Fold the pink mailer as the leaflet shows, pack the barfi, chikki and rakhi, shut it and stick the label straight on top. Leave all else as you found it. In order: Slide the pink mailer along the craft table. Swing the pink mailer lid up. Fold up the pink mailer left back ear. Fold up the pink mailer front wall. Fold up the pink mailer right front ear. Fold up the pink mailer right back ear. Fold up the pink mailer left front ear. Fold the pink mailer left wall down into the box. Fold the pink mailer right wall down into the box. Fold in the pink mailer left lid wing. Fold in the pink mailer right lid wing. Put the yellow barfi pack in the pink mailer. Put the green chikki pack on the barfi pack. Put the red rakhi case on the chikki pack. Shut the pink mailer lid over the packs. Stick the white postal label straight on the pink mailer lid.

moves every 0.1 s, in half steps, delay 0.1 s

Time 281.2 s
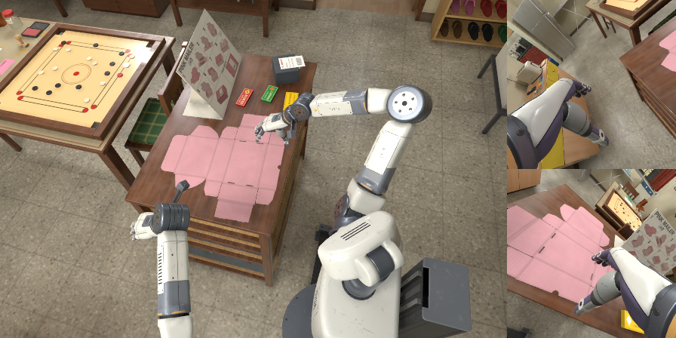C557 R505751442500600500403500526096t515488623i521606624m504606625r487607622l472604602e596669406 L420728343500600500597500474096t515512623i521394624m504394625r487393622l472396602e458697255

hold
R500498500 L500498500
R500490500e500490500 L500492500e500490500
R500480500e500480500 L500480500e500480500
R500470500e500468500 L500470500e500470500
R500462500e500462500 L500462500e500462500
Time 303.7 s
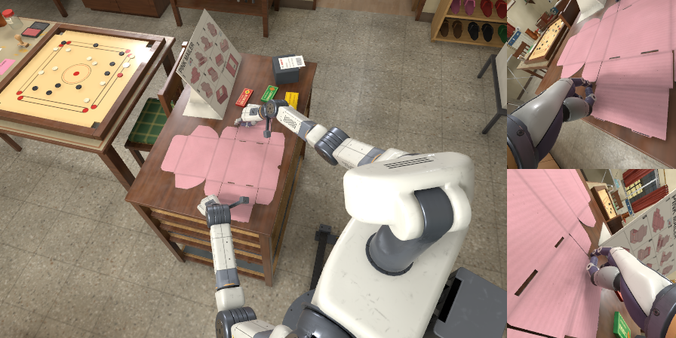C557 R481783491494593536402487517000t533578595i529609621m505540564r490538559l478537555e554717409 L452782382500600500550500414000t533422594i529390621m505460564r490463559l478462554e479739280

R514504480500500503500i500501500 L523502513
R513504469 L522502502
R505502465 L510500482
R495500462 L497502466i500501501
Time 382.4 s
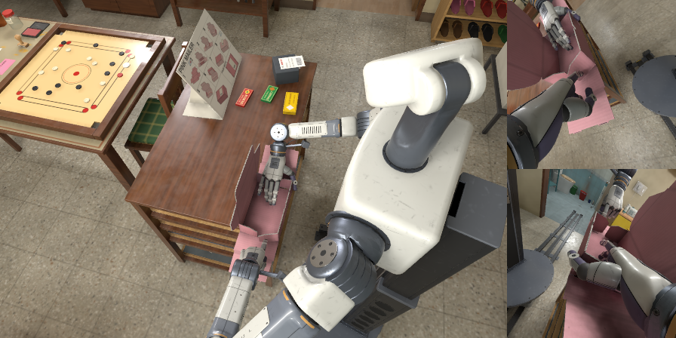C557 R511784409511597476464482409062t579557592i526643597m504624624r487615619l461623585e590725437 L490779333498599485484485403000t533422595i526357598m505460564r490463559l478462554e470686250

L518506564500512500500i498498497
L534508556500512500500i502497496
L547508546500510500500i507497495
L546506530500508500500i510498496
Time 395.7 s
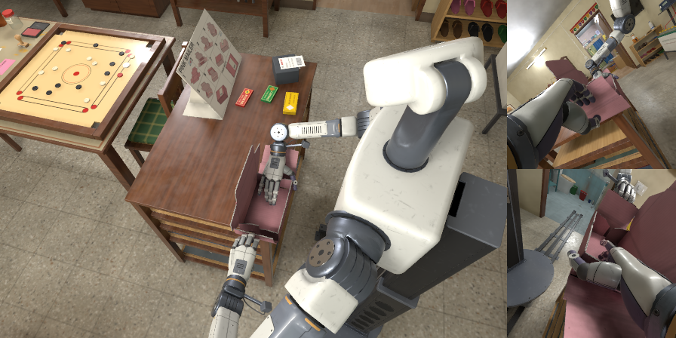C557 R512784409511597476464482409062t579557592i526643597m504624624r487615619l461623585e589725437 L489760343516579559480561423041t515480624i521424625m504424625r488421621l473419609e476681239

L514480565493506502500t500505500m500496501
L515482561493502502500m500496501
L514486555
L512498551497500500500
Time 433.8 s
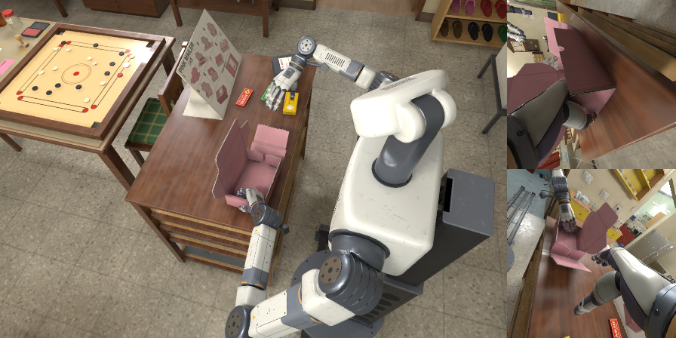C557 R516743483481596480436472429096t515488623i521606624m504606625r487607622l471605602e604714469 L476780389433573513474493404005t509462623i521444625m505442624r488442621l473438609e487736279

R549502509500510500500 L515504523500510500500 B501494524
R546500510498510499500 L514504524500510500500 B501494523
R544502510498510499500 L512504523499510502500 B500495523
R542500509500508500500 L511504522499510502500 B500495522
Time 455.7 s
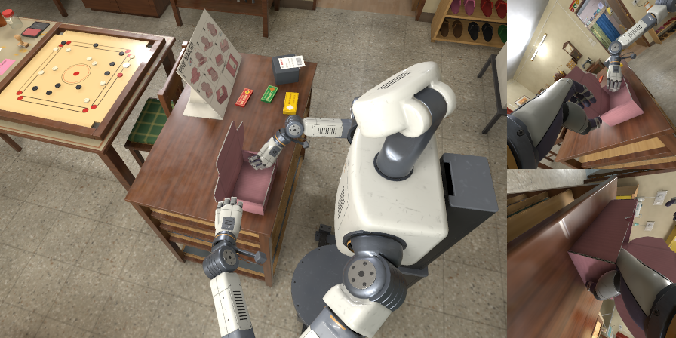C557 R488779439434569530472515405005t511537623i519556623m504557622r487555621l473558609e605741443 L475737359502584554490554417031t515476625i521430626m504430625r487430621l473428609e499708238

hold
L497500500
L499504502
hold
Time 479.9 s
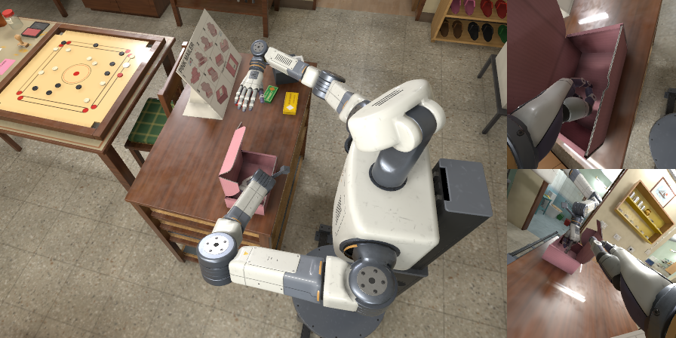C557 R487748483488587452478450416028t558603574i527641600m504650605r483642600l461618590e557720479 L491778397512598483552479417000t533422595i529391622m505460564r490463559l478462554e471694312

Rt485482518i502476517m501394482r506403498l510436509
Rt475482514i502482512m501415445r507407457l516421476 Li502495498
Rt477489507i501491505m501463442r503447442l512442455 Li502497498
Rt484494501i501496502m500495470l508480456
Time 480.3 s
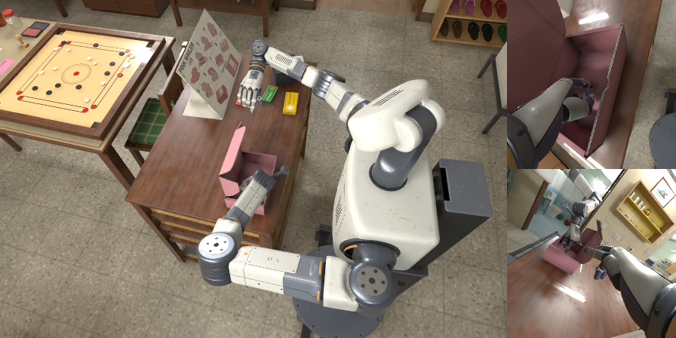C557 R487748483488587452478450416000t549585594i529619617m505545595r489549602l470557599e557720479 L491778397512598483552480417000t533422595i529391622m505460564r490463559l478462554e471694312

Rt492495497i500493503m500500492l503500480 Li502495498
Rt502493497m500500498r500501494 Li502495498
R497500503t501498499m500500499r500501495
Rt500497500l500500499e502506501 L498512499e502506507
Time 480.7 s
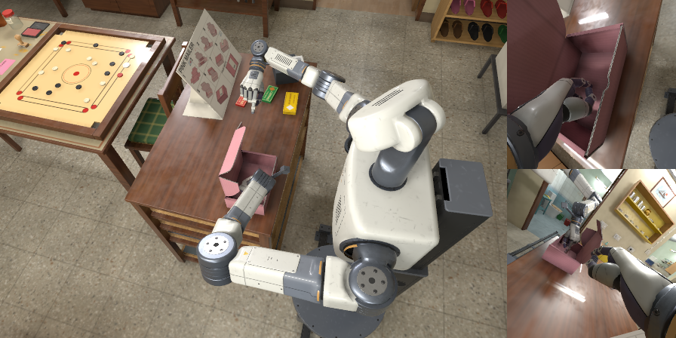C557 R487748483488587452478450416000t533581595i529611621m505540565r490537562l478537555e557720479 L491778397512598483552479417000t533422595i529391622m505460564r490463559l478462554e471694312

Rt500498500e503514505 Le501510506
Rt499498500e503522505 Le499514504
Re503524505 L498512499493500496500i502495498e499514504
R497502503e503524505 Le499514504
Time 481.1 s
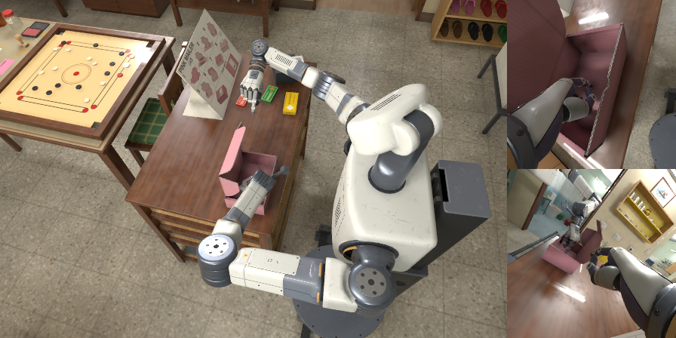C557 R487748483488587452478450416000t533578594i529610621m505540564r490538558l478537554e557723480 L491779397512598483552479417000t533422595i529391621m505460564r490463559l478462554e471696311

Re502522504 L500514500e501514506
R497504503 Le501510508
R497502503500500500500 Li501495498
hold
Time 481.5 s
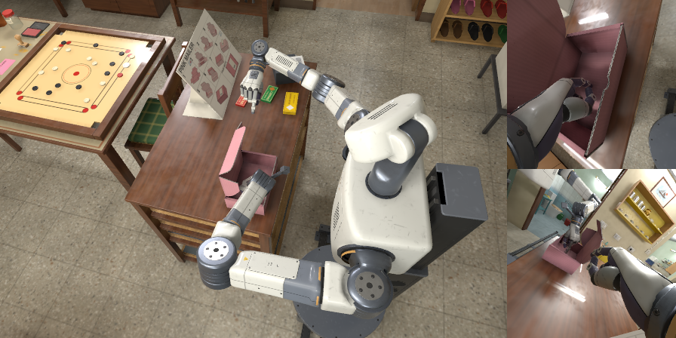C557 R487748483488587452478450416000t532578594i529610621m505540564r490538558l478537554e557726481 L491779397512598483552479417000t533422595i529390621m505460564r490463559l478462554e470698311

hold
hold
hold
R499504502 B500499501
R504504501500502500500 L500514497493502496500 B500496504
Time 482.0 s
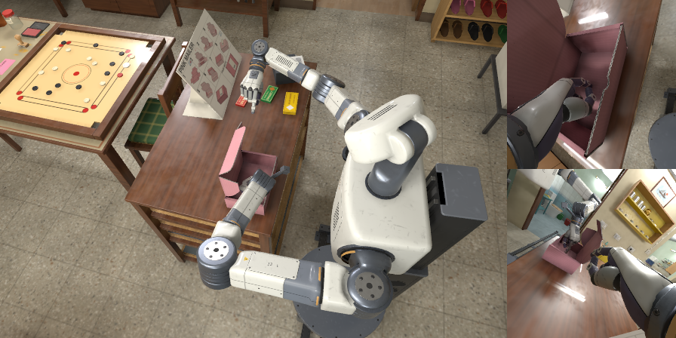C557 R487747483488587452478451416000t532578594i529610621m505540564r490538558l478537554e557726481 L491779397512598483552479417000t533422595i529390621m505460564r490463559l478462554e470698311

R510504500500504500500 L500514497493504496500 B499493508
R516504500498504499500 L501514496493504496500 B499491511
R520504498498506499500 L502514494491506498500 B499489513
R520504498500506500500 L502514494493506496500 B498487515
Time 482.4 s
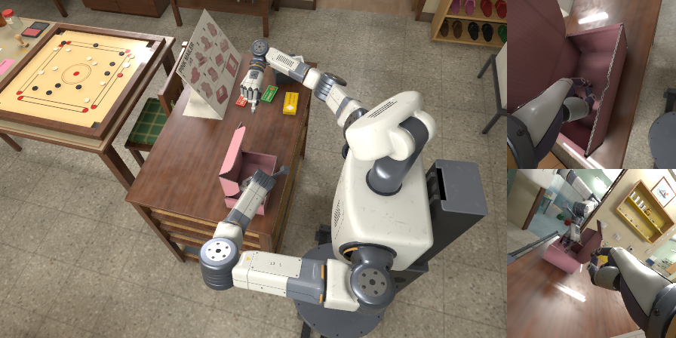C557 R487747483488587452478450416000t532578594i529610621m505540564r490538558l478537554e559727483 L491779397512598483552479417000t533422595i529390621m505460564r490463559l478462554e472698311

R523504498500506500500 L501514493493506496500 B498486516
R524502496500508500500 L502514494493506496500 B498485517
R521504496498508499500 L501514493493508496500i502495499 B498485517
R520502498498506499500 L502514494493508496500 B498486516
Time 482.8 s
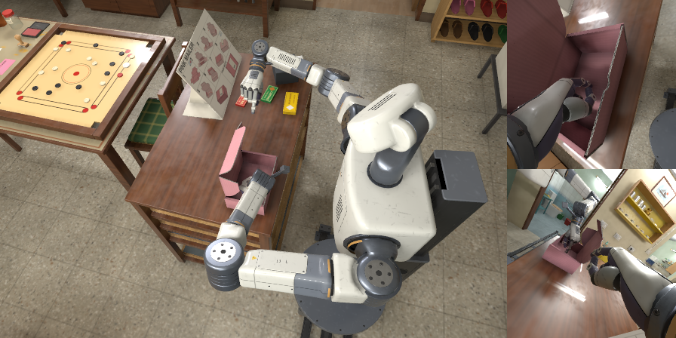C557 R487748483488587452477451416000t532578594i529610621m505540564r490538558l478537554e563727489 L491778397512598483552479417000t533422595i528391621m505460564r490463559l478462554e475697310

R517502498500506500500 L499514494493506496500 B498488514
R515502497500506500500 L499514494493506496500i502496498 B498490512
R513502497 L501512493i501499499 B498492510
R508502499 B499495507
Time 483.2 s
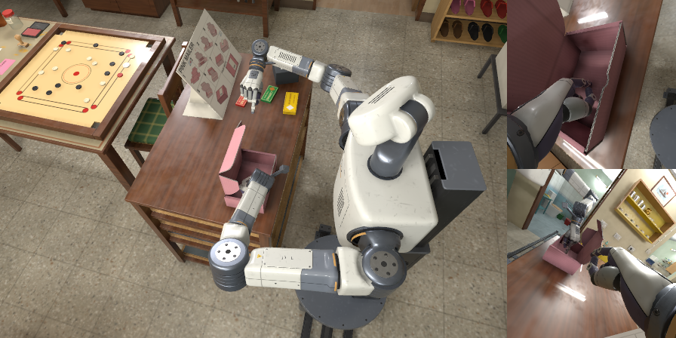C557 R487748484488587452477451416000t532578594i529610621m505540564r490538558l478537554e566726494 L490779398512598483552479417000t533422595i530384620m505460564r490463559l478462554e478697309

Li500501500
hold
Li499503501
R497502500500502500500
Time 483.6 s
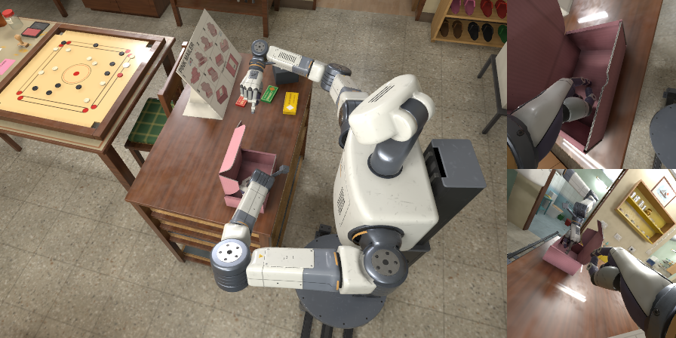C557 R487748484488587452478451416000t532578594i529610621m505540564r490538558l478537554e566726495 L490779397513598483552478417000t533422595i531383618m505460564r490463559l478462554e479697309

R499502502 Li498504502
Li498505502
Li498506503
Li498507503
L498510496493500499500i497511504
Li497509503
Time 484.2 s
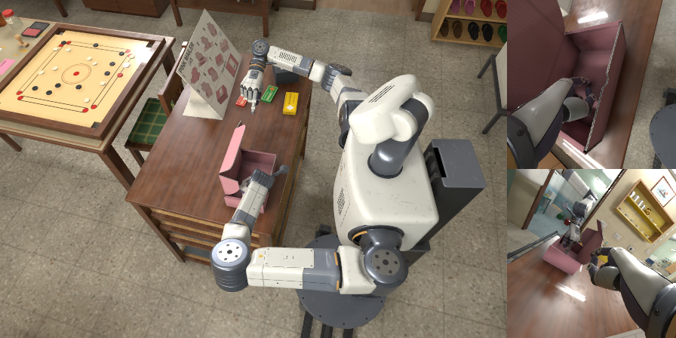C557 R487748484488587452477451416000t532578594i529610621m505540564r490538558l478537554e566726495 L490779398513598483552478417000t533422595i530384619m505460564r490463559l478462554e479697309

Li497510504
L500502500500500500500
L498506499i497510504
L498510499i497511504
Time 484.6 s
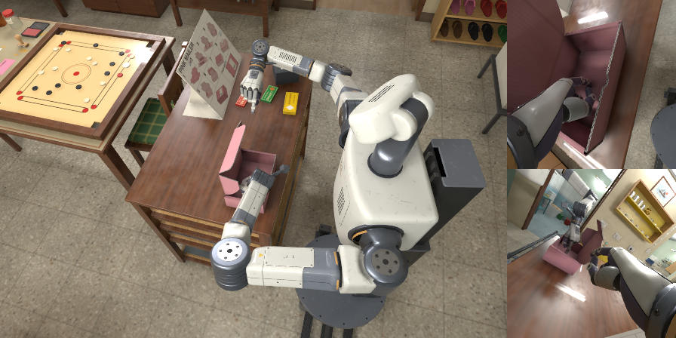C557 R487748484488587452477451416000t532578594i529610621m505540564r490538558l478537554e566726495 L490779398511598483552479417000t533422595i529387620m505460564r490463559l478462554e479697309

L500514497i498510503
hold
L499516494
hold
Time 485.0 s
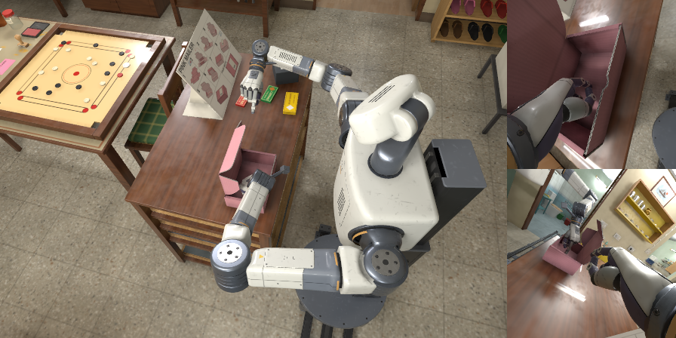C557 R487748484488587452477451416000t532578594i529610621m505540564r490538558l478537554e566726495 L490779399511598485552482417000t533422595i528391621m505460564r490463559l478462554e479698309

L501516493
Li499508503
hold
hold
R462516500500496500500e460496498 Li500507502
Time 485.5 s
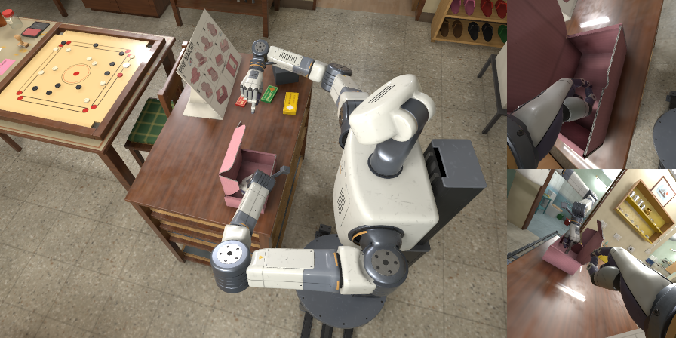C557 R487748484488587452477451416000t532578594i529610621m505540564r490538558l478537554e566726495 L490779399510598486552482416000t533422595i528392622m505460564r490463559l478462554e479698309

R426528502500494500500e417498494 L501518493
R402536500500494500500e389508481 L499518494i500507502
R403538493500494500500e384516468 Li500506502
R428530472502494501500
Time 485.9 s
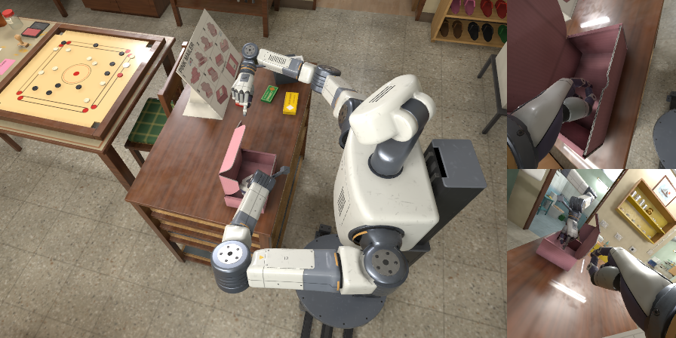C557 R476752484489587451480450416000t532578594i529610621m505540564r490538558l478537554e553727494 L490779399510598486552483416000t533422595i528392622m505460564r490463559l478462554e479698309

R458518450 L502518494i500505502
R485512439
R495510434 Li500504502
R512506450503502500500
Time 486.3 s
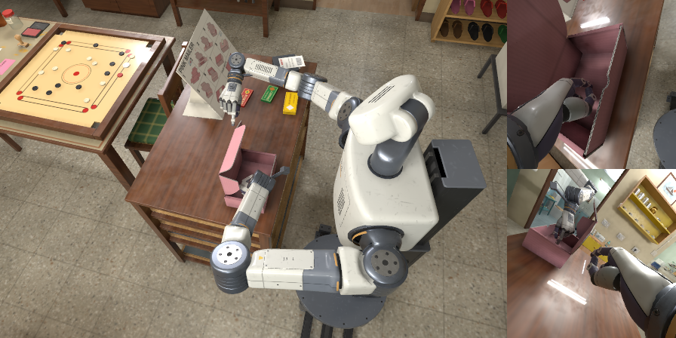C557 R466757473491587452482451415000t532578594i529610621m505540564r490538558l478537554e545732489 L490779399510599486552483416000t533422595i528391622m505460564r490463559l478462554e479698309

R537500474507504498500
R558496493510506498500 Li500504501
R567496498510506498500
R564500488507508498500 Li500503501
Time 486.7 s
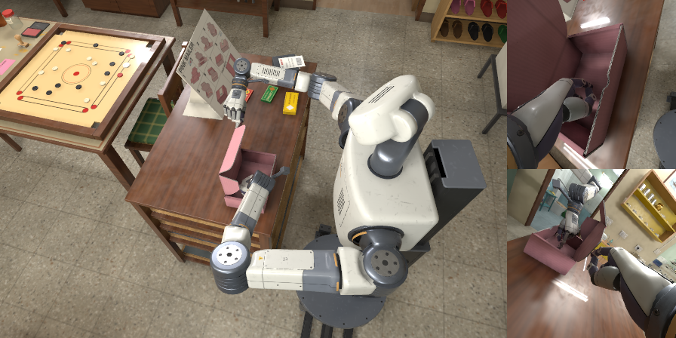C557 R474757468490590457479456413000t532578594i529610621m505540564r490538558l478537554e560730493 L490779399510599486552483416000t533422595i529392622m505460564r490463559l478462554e479698308

R558506473504512498500e586490508 Li500503501
R551512459501518498500
R546516450500526500500 Li500502500
R535512448500532500500i502503499
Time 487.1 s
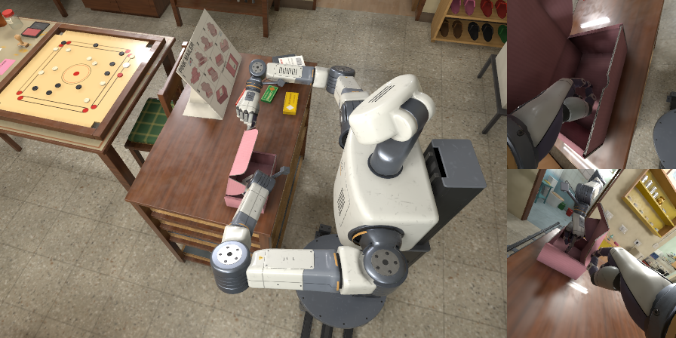C557 R484757464487591461472459413000t532578594i527608622m505540564r490538558l478537554e573728494 L490779399510599486552483416000t533422595i528392622m505460564r490463559l478462554e479698308

R524506452500536500500i503503499
R513500456500538500500
R507498459500540500500i503503499 Li501502501
R498496462500540500500
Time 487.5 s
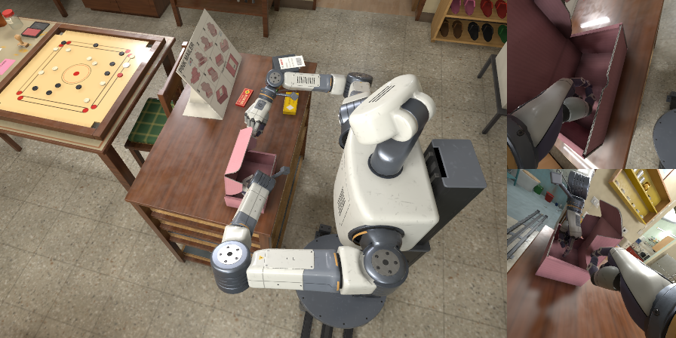C557 R489758454478591465452459422000t532578594i529609622m505540564r490538558l478537554e589733489 L490779399510599486552483416000t533422595i528391621m505460564r490463559l478462554e479698308

R490494461500540500500e540500486
R479494462500538500500i501503499e523490498 Li501503502
R471494463500538500500e508486506
R458496469499534502500i500504498e487486513 Li501502501
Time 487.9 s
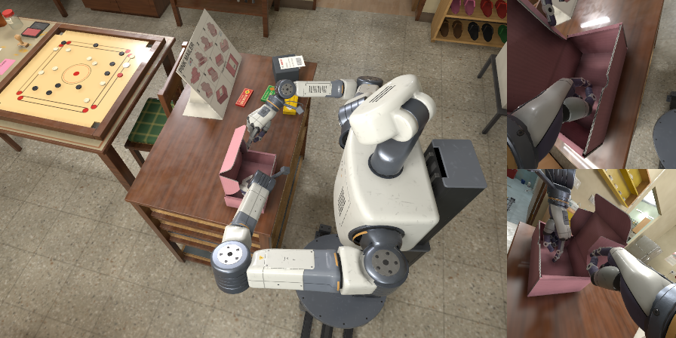C557 R488757447470591473433459438000t532578594i530609622m505540564r490538558l478537554e597734486 L490779399510599486552483417000t533422595i528391621m505460564r490463559l478462554e479698308

R448500475499530502500
R455502486499520502500
hold
R492502501i499503499
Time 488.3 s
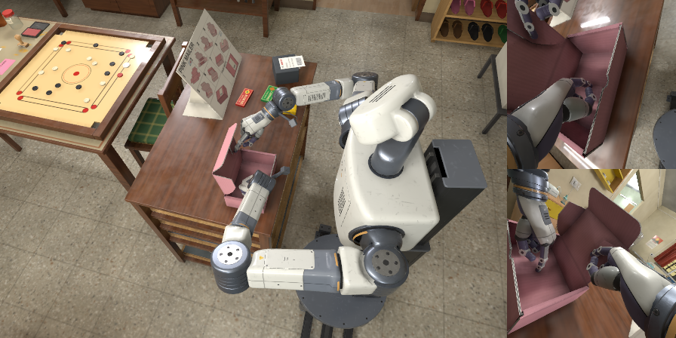C557 R479756441464591479422458453000t532578594i530610621m505540564r490538558l478537554e591732489 L490779398510599486552483417000t533422595i529391622m505460564r490463559l478462554e479698309

hold
Ri498503499
Li501501501
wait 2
Li501500500
Li501501500
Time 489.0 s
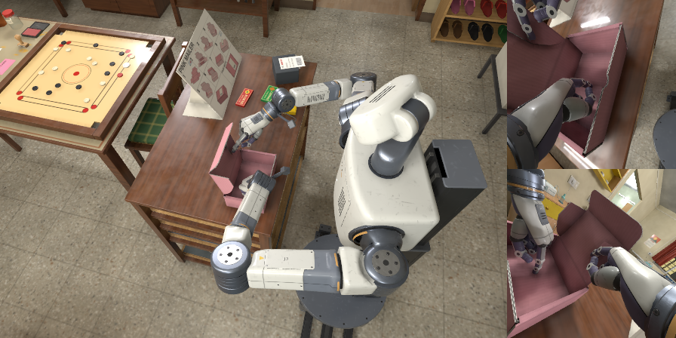C557 R479756441464591479422458453000t532578594i529610621m505540564r490538558l478537554e591732489 L490779398510599486552483417000t533422595i529391622m505460564r490463559l478462554e479698308

R509504508500496500500i498502500
R525502513500488497500 Li501500500
R535502521500480497500 Li501501500
R531502528500474497500i499501499
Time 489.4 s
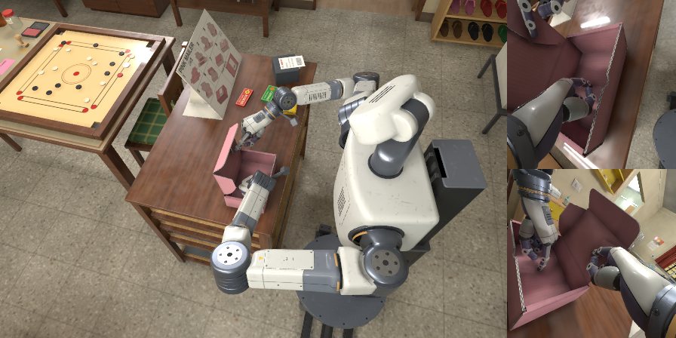C557 R484756443466591477425459448000t532578594i528612621m505540564r490538558l478537554e595731489 L490779398510599486552483417000t533422595i529390622m505460564r490463559l478462554e479698308

R523504535500466500500i499502499 Li501501500
R516504541500462500500i500501499
R507502545498462499500i500499501
R503502547498464499500i500498501
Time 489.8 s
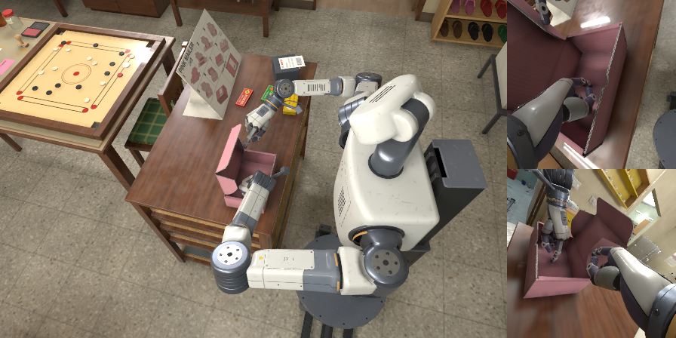C557 R488756449472591469440458432000t532578594i528613620m505540564r490538558l478537554e594732489 L490779398510599486552483417000t533422595i529390621m505460564r490463559l478462554e479698308

R498502547498468499500i500498501
R495502550501474498500i500498500e465482521
R512492551504488495500i501499500e494480513
R541480551509504492500
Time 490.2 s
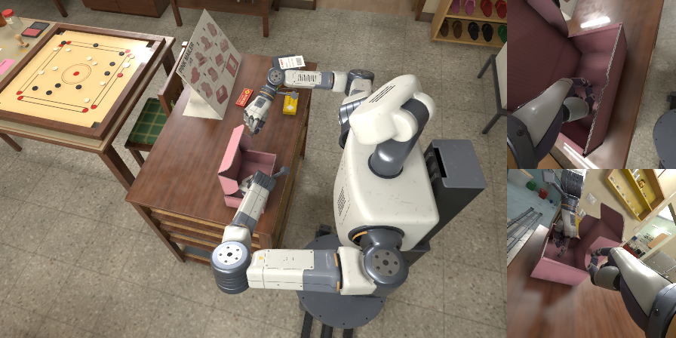C557 R489755459479591465452459422000t532578594i528610621m505540564r490538558l478537554e588729492 L490779398510599486552483416000t533422595i529391621m505460564r490463559l478462554e479698308

R569470551516520487500
R583464553520528485500
R585466554518532484500
R579472555514534486500 Li500500501
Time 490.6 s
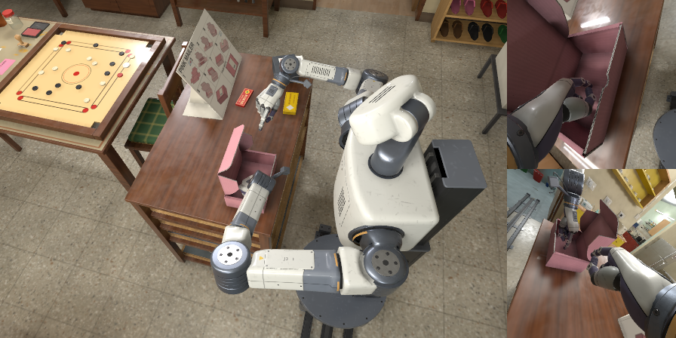C557 R504748470482596480437473428000t532578594i529610621m505540564r490538558l478537554e603729486 L490779398510599486552483417000t533422595i529390621m505460564r490463559l478462554e479698308

R574480555511538486500
R568484556510540488500e552522452
R561488555509538489500e534536453 Li501499500
R557490554506538489500e530530457
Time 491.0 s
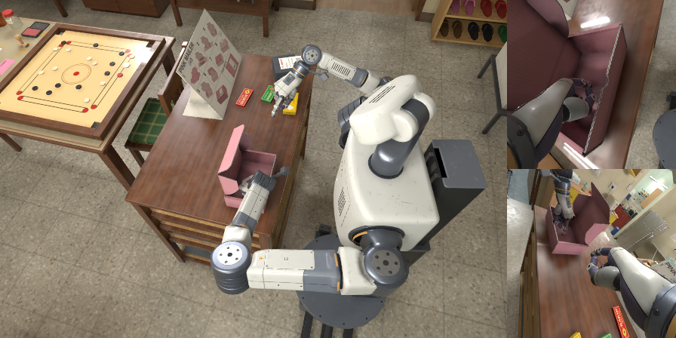C557 R518745479485598490420482443000t532578594i529610621m505540564r490538558l478537554e612731479 L490779398510599486552483416000t533422595i528390622m505460564r490463559l478462554e479698308

R541496541504528493500 Li501499499
R519500521 Li501500499
R502502507501502498500 L500516497i501499499
Li501501500
